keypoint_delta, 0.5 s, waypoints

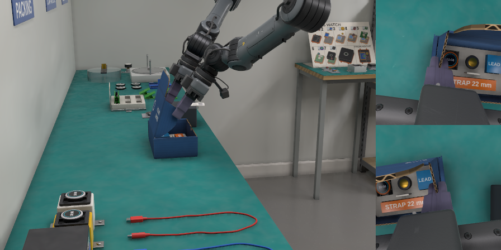R -66 380 1678, -50 86 -8, -18 -1 98, 2. L -34 383 1483, -59 80 -8, -11 1 99, 2. Base. Camera 521, 0 27 96, 100 1 0

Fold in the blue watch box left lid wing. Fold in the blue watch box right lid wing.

R549549501442452486443454510 L544551514450451481452452491 B500500500
